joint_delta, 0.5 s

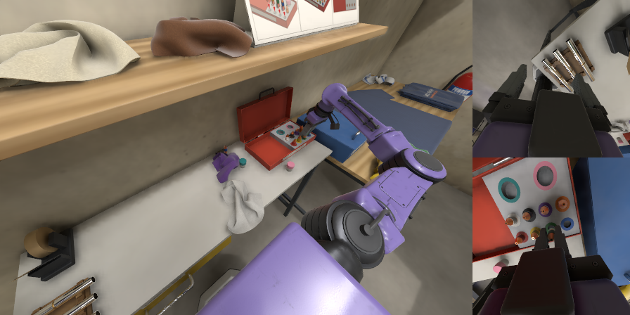R joints 107 104 81 82 -60 -100 16, 379 -691 71, 23 -2 -97, -13 -99 0, 16. L joints 136 105 63 136 39 143 -162, 319 380 121, -1 0 -100, 64 -77 0, 94. Torso joints 671. Base. Head -38 48. Camera 112 -49 555, 53 -41 -74, -62 -79 0

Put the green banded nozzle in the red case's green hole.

R497496490497496517494484 B500500500
